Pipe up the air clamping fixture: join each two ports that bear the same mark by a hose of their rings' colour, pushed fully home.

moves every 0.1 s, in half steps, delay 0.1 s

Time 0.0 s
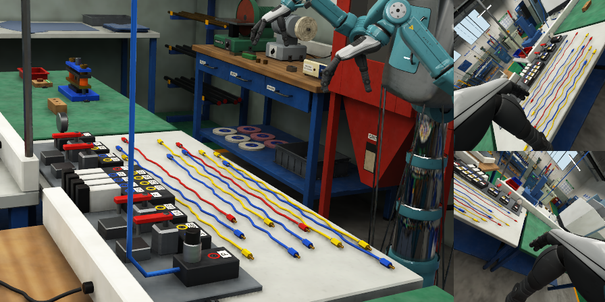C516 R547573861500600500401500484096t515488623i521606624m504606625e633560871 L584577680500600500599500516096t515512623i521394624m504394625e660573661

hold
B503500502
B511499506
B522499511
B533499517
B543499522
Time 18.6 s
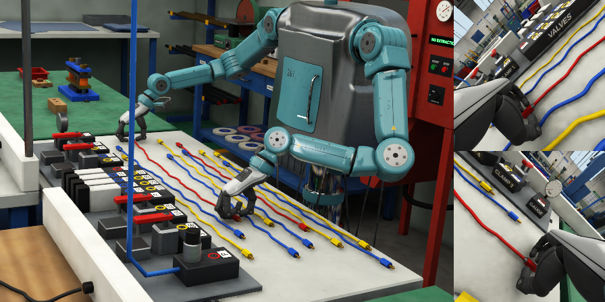C516 R431659810504600502408504460013t517527606i518566606m506544574e516591841 L516658644504600502588495547010t517471606i518435607m506457574e608613640

L496508499
Ri499503502 L498510500
Ri499503503 L500510500
Li500499501
Ri499503503
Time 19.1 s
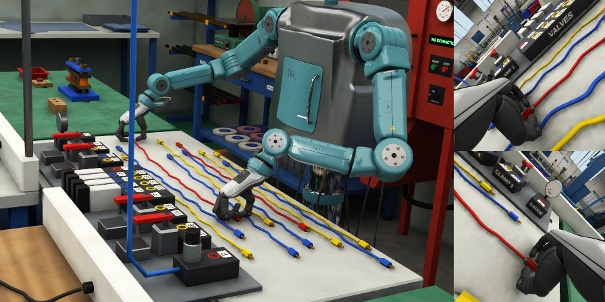C516 R431659810504600502408504460014t517527606i517567607m506544574e517591841 L515658643503600502588496547010t518471606i518436606m506457574e607613640

Li500498502
Li499498502
hold
Rt500505500i500496501 Lt500495500i500503501
hold
Ri501495500 Li500504501
Ri501495500 Lt500497500i500504501
Rt500502500 L503510503i500504501
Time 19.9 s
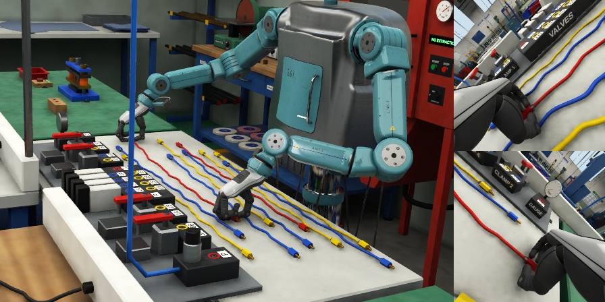C516 R431658809504600502408504460008t517531606i518563607m506544574e516591841 L515658643503600502588496547005t518468606i518438607m506457574e607613640

Ri500496501 Lt500502500i500500501
Rt501503500i500496501 Lt500499498i500502499m500500498
Rt501499499i500500501 Lt500497498i500503499m500500497
Rt501501498i500499499m500500498 Lm500500497
Rt500502498m500500497 Lm500500497
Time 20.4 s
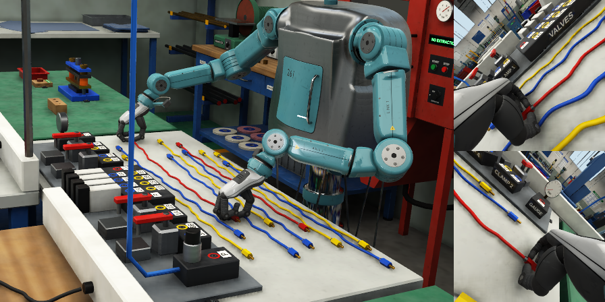C516 R431658809504600502408504460004t517532607i518559607m506544574e516591841 L515659643503600502588496547004t517467606i518440606m506456573e607613640

Rt500503499i500497500m500500497 Lm500500497
Rm500500497 Lm500500497
Rm500500497 Li500503500m500500497
Rm500500497 Lm500500497
Rt500502499m500500497
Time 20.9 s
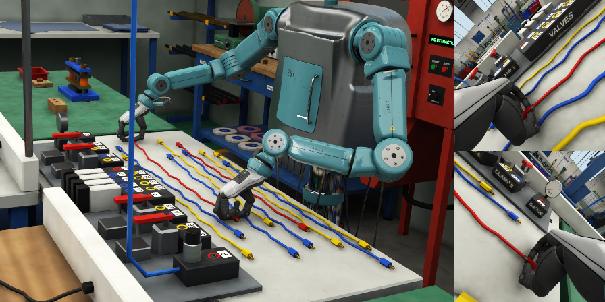C516 R431659810504600502408504460003t518533606i518559607m506544569e516591841 L515659643503600502588496547003t517466606i518441606m507456568e607613640

Rt500503499i501496499m500500497 Lt501497499i501504500m500499498
Rt500507497i501493497 Lt501493497i501507498
Rt501509496i502490496m500501498 Lt501490495i502509496m500499498
Rm500501498 Li502509496
R503506503t501510496m500501498 Lm500500498
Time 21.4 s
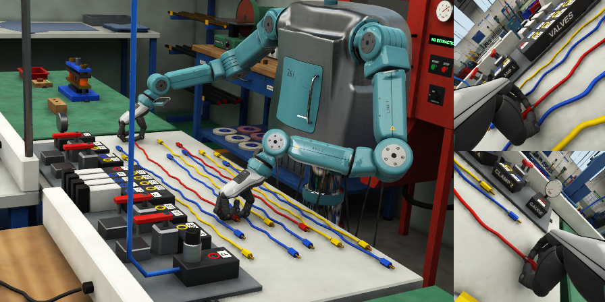C516 R431659810504600502408505460002t518534606i519558606m506544565e516591841 L515659643503600502588496547002t518466605i519442606m507455565e607613640

R504500501 L501500502
R504492501m500500499 L501492502
R502482500t501510495m500500499 L502482500t501490496i500509497
R500476500 L500476500
R500484500 L500484500
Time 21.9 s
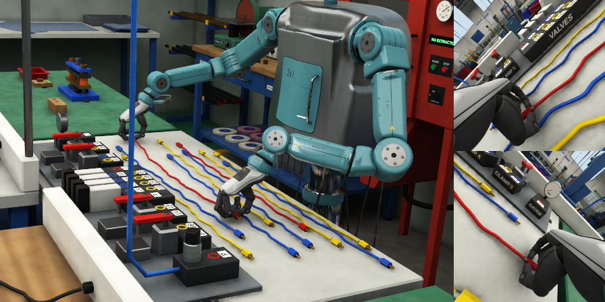C516 R432657810505600502408505460002t517534606i519557607m506545563e517590842 L515657643504600503588495547002t517466606i520443606m507455563e607613639

hold
hold
R500482500497500505500 L500482500497500505500
R500466500496500509500 L500466500496500509500
R502458500496500507500 L502458499496500507500e506490485
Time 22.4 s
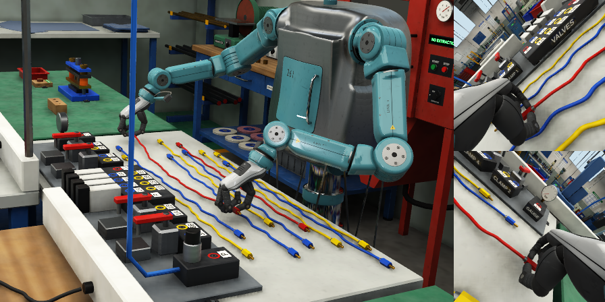C516 R431654810504600501408504460002t517534606i519557607m506545563e517588844 L515654643503600502588497547002t517466606i519443607m507455563e607612639

R500456498 L501456496
R498450493 L498448493502500500500
R499444489498500500500 L497442489
R500436485496498499500 L498436485504500501500
R499428481495498497500 L498430483503500503500
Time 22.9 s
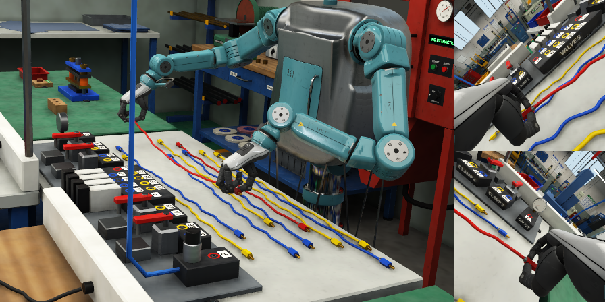C516 R431640808500600499408500460002t517534606i519557607m506545563e518582848 L515639642499600501588500547002t517466606i519443607m507455563e606609635

R496418476495498497500e485458511 L497418479505500503500
R494410474494498499500e481454510 L494410476505500503500
R491404469495500497500 L489404470505500503500
R485404463493502496500 L484404467508500502500
R473416458491506496500e460460488 L473416460510496502500
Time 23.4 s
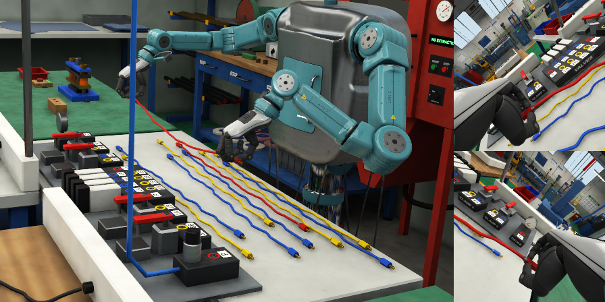C516 R430617801503600494409500459002t517534606i519557607m506545563e514572850 L513616636496600506588501547002t517466606i519443607m507455563e600603628

R465430458489510495500e455492472 L465430458509494504500
R455442456489516495500e450526454 L454442455509492506500
R441452446486520497500 L440450450511490507500
R426460440486524497500 L427460445513488507500
R417468436486528499500 L420472441512486509500
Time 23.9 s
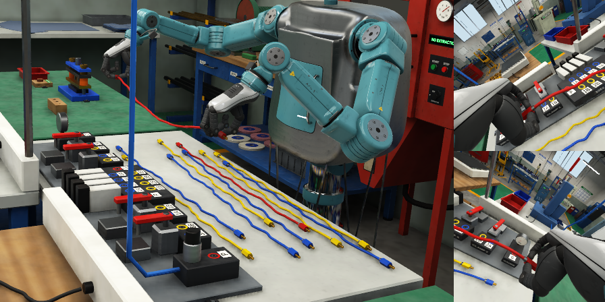C516 R420602790505599485405500469002t517534606i519557607m506545563e501572841 L503601626492599513586500551002t517466606i519443607m507455563e586596623

R415478435486532499500 L415482444512486511500
R415484437484532500500 L411488451512484511500
R416490442484534500500 L407492460512484511500
R419492446483534502500 L406496470512484511500
R423494454483534504500 L405496482511484513500
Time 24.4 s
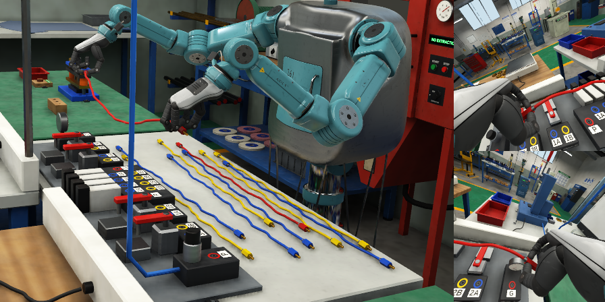C516 R397596772501595469400501499002t517534606i519557607m506545563e484575817 L477595612481595525578499563002t517466606i519443607m507455563e569588626

R431494462480534505500 L406496497513482516500
R441496471480534505500 L406498511513482516500
R450500479482534506500 L407500526513484516500
R456502485482532508500 L408502539513484516500
R462504488479532509500 L409506551512484517500
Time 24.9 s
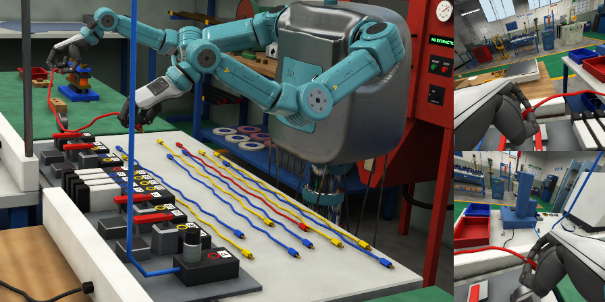C516 R380595762487589455404501528002t517534606i519557607m506545563e478571799 L452594614466588533568499573002t517466606i519443607m507455563e552580634

R467508492479530509500 L414510563512486517500
R472512495481528510500 L424514574512486519500
R478518498481524510500 L433518584512488519500
R485522502481522512500 L444524591512490519500
R492526506483520512500 L455526596512490517500e491524545
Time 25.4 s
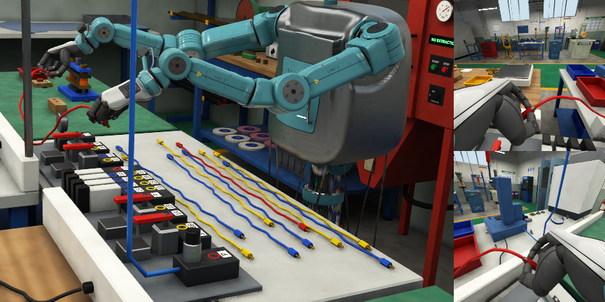C516 R372597760468578446414501551002t517534606i519557607m506545563e478573794 L432597633449578537559500581002t517466606i519443607m507455563e541577648

R498528508483516512500 L465528598512492517500e498526532
R502530509483514512500 L475530601510494517500e504524524
R507532512484512513500 L480532602510496517500e505524522
R511534515487510511500 L484534603510496517500e503520521
R515536516487508511500 L489536602511496515500e500518525
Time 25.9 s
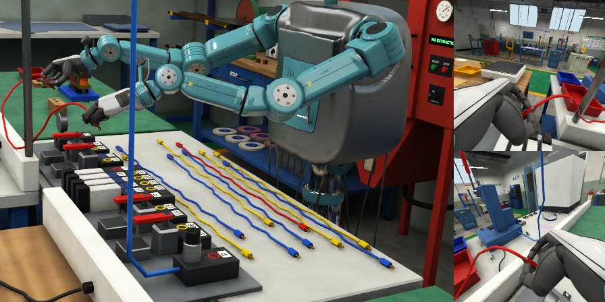C516 R372605763453565440422500562002t517534606i519557607m506545563e482583797 L423604659436565540554501584002t517466606i519443607m507455563e540583657

R518536517484508513500 L491538601513496516500e499514529
R526540519484508513500 L494542597512498517500e498512534
R532548520486508513500 L500548589510498517500e500514533
R539558518486506513500 L511556579510500517500e506520526
R541566517486504513500 L522566561513502516500e513528516
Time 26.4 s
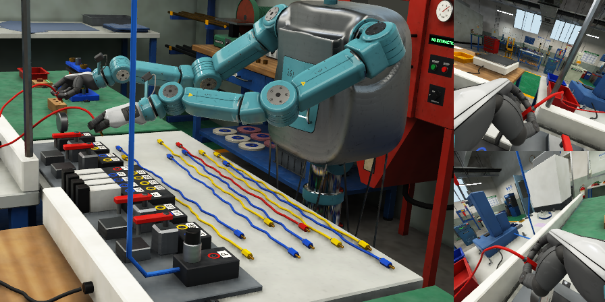C516 R378615767442551437426500568002t517534606i519557607m506545563e492596803 L422615684426551544551501586002t517466606i519443607m507455563e540587665

R542568513486502513500 L530568545511504515500e519532507
R539566510487500509500 L531566531509504513500e522532503
R533558508490500508500 L528558521508504510500e519526507
R525546506492500506500 L521546516506504508500e513518507
R519532505495500505500 L514530512505502505500e507510506
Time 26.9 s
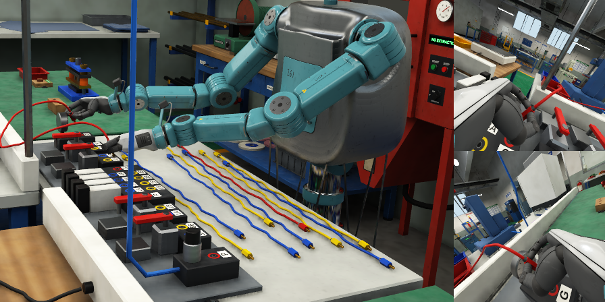C516 R387631770437538432427501568002t517534606i519557607m506545563e505608804 L429630694422539550554501584002t517466606i519443607m507455563e544595668

R512520501497500503500 L509518506503502503500e503506505
R504508501 L503508503e501502502
L502504500e501502502
R500502500 Le500502502
hold
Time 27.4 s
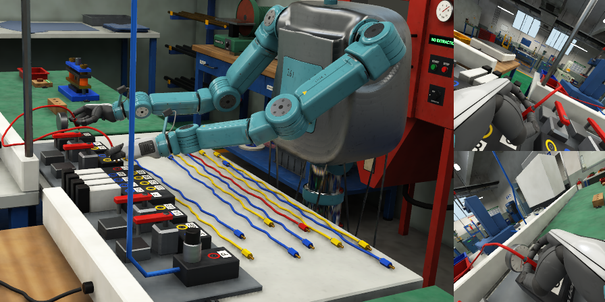C516 R389634771436536432427500568002t517534606i519557607m506545563e508610803 L430634696422536551555500583002t517466606i519443607m507455563e546596669

hold
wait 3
Le504508507
hold
L500500500500500502500e511516515
L500500500e509514515
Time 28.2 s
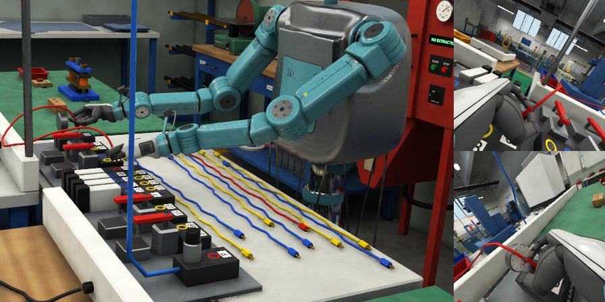C516 R389634771436536432427500568002t517534606i519557607m506545563e508610802 L430634696422536551555500583002t517466606i519443607m507455563e546597670

hold
hold
hold
Rt503510494 L501506502
L501512502502498500500
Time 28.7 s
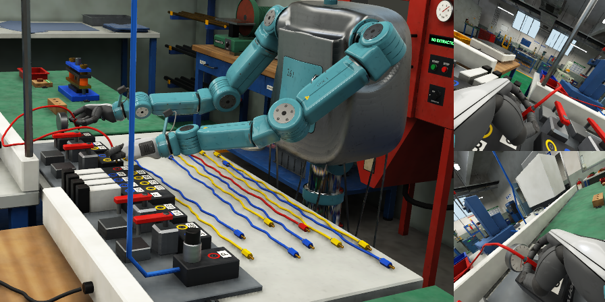C516 R389634771436536432427500568002t517534606i519557607m506545563e508610802 L430634696422536551555501583002t517466606i519443607m507455563e547599672

R504510499 L502514500e495496505
R506520500 L500514500
R504522499 L500514498
R502516500 L500516500500500498500
R501512502 L502516499
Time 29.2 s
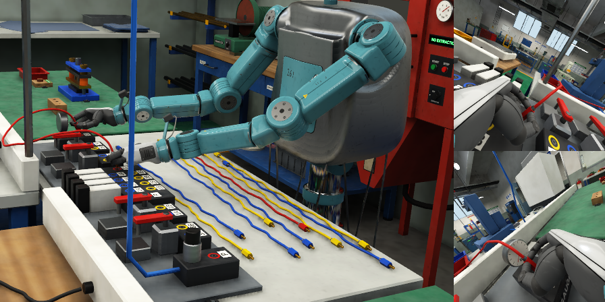C516 R390638770436536432427500568002t519534606i519557607m506545563e508611801 L431638696421535551554500584002t517466606i519443607m507455563e547598674

R501512502 L502512499
R501510502 L504510499
hold
hold
Rt499510495
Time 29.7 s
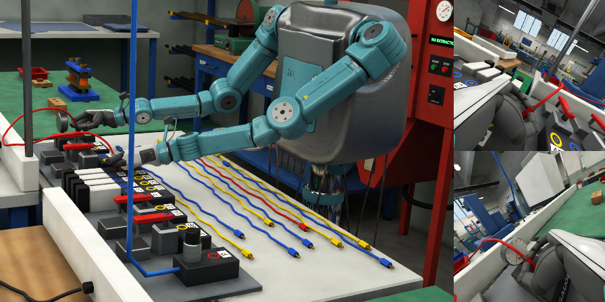C516 R390639771436535432427500568002t520534606i519557607m506545563e508611801 L431639696422535551555500584002t517466606i519443607m507455563e547599676

hold
R501506502500500500500
R499500504
R499494504
hold
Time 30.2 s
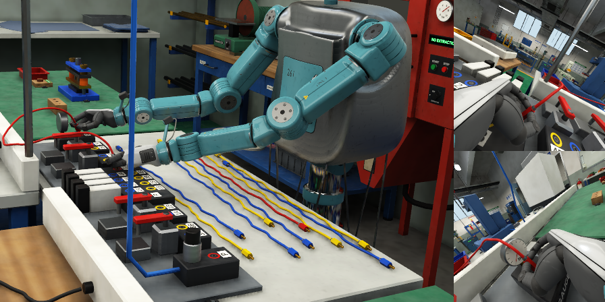C516 R390639771436536432427500568002t519534606i519557607m506545563e508611801 L431639696422535551555500584002t517466606i519443607m507455563e547599676

hold
R498502500
R498504500
R500508502
R501510502
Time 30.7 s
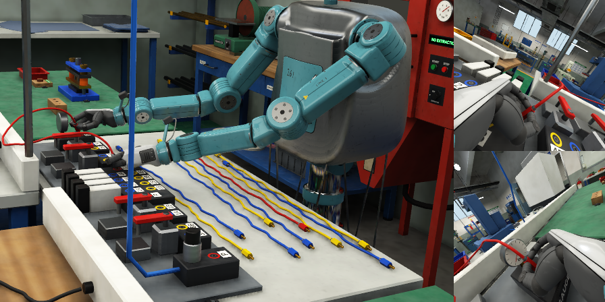C516 R390639771436535432427500568002t518534606i519557607m506545563e508611801 L431639696422535551555500584002t517466606i519443607m507455563e547599676

hold
hold
hold
Rt500508496i501493496 Lt501491496i501507497
Rt499506497i500495497 Lt501493496i501505497e507508506
R503504505502500499500t499505498i500495498 L505506495499498498500t501494497i501504498
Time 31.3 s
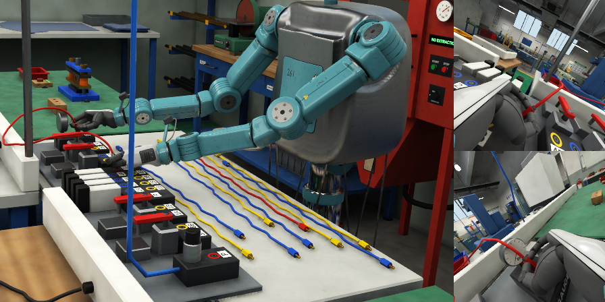C516 R390639771436535432427500568002t519534606i519557607m506545563e508611801 L431639696422535551555500584002t517466606i519443607m507455563e547599676

R506502508503500497500t499504498i500496498 L510504494t501495497
R508502510503500497500 L513502491497500497500i500503499e513510474
R510502511503500497500t499504498i500497498 L513502489t500496498e511508472
R510502511i501496499 L513504489499500498500e509506473
R508502510 L510504492499500498500e508506477
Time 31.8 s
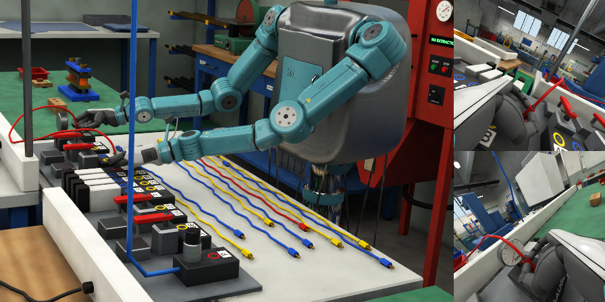C516 R391639773437538432427500568003t518534606i518558607m506545563e509611803 L432639695422537550554500584002t518466606i518442607m507455563e549601673

R507504506500500498500 L507504496499500498500e506504485
R503504503 Lt500497498
Rm500500501
Lm500500501
Lt499497499
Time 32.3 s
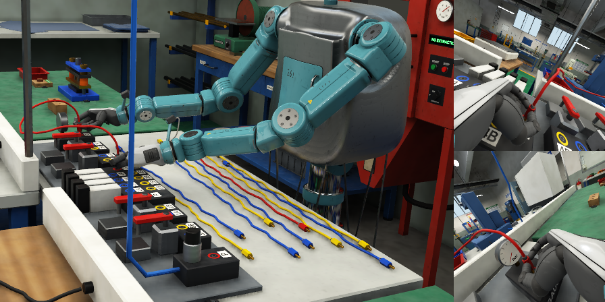C516 R392639774437539432427500568003t518533607i519558608m506545563e510612805 L434639694423539550554500584003t519466606i518442607m507455563e550602670

hold
hold
Rt499508496i501492495m500499502 Lt500493497i502507497m500500501
R502504500t500514493i502487492 Lt501487493i503512493
R504508499t501518490i503483489m500500501 L500508500t501483490i503515490e497494497
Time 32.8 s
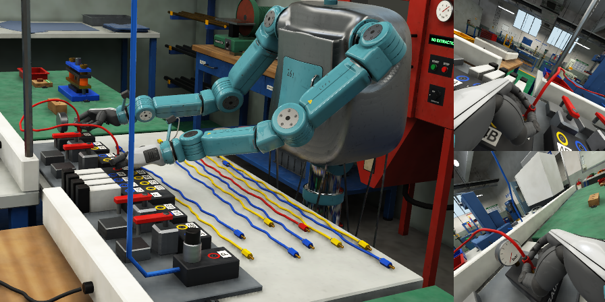C516 R392639774437539432427500568003t518533607i519558608m506545564e510611805 L434639694423539550554500584002t518466606i519442607m507455564e550602670

R504512499m500501498 L500512500m500500499e492492498
R502514500t501519489 L499512498t501482490i498514491e494492500
R502518500 L502518499e497496503
R504520501 L504520499t501483491m500500499e498498501
R504516501 L504514501i504516490e498498501
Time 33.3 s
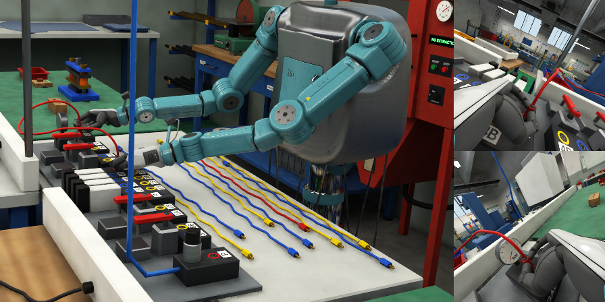C516 R393640774437538432427500568002t518534607i519558608m506545563e510612804 L433641694422538550554500584001t519465606i518442608m507455564e548600670

Le500500502
L503512503
hold
hold
hold
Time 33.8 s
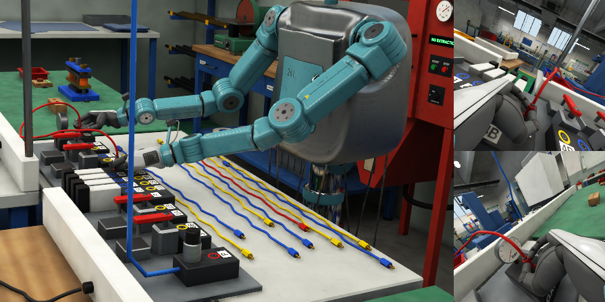C516 R393641774437538432427499568002t518534607i519558608m506545563e510612804 L433641694422538550554500584001t520464606i518442608m507455563e548599670

hold
R502506500t501513493i502487492 L502506500t499488494i502512493
R500498500503500497500t500504498i500496498 L500498500499500496500t500497498i501504498
R500494498511500490500t501499500i501500500 L500492500495500488500t500501500i500499500e491486477
R500490498519500482500t500498500i500501500e485482527 L500486500486500480500t500502500e485474471
R499484498522500479500t500498500i500502500e476476529 L500484500484500475500t501502500i500498500e479468476
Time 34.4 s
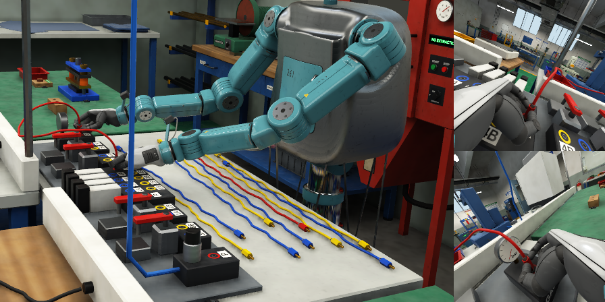C516 R393640774439545435427500568003t518533607i519559608m506545563e510611805 L433641694425544549554500584003t519466606i518441608m507455563e547598668

R499484498524500477500t500497501i500503500e474474522 L500482502482500473500t501502500i500498500e474462481
R499486496524500477500t500496500i500504500e472474514 L498484500483500471500t500504500i499496499e470454488
R499486496524500477500t500498500i500504500m500500501 L499486498483500471500t500502500e472456497
R497486497524500477500t500499499m500499502 L500486500483500471500t499501500m500501503e473460508
R499488498522500479500m500499505 L500486502484500473500t499500500i500499500m500501507
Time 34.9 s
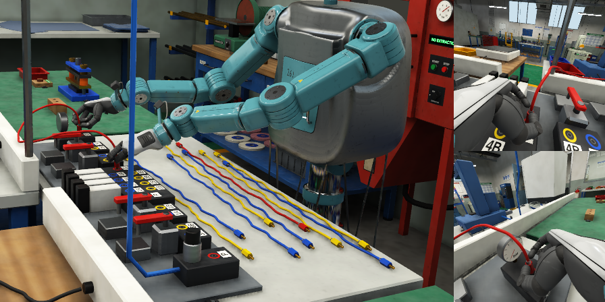C516 R393638773450569447427500568010t518529607i519563608m506545564e503605810 L434637693439568539554500584009t520470606i518436607m507455563e541588664

R498494500514500487500i499501499m500499507 L500490500490500483500t498501500m500502507
Rm500499507 Lm500500506
Ri499500500m500500505 L500500500m500500505
Rm500500503
Rm500500502
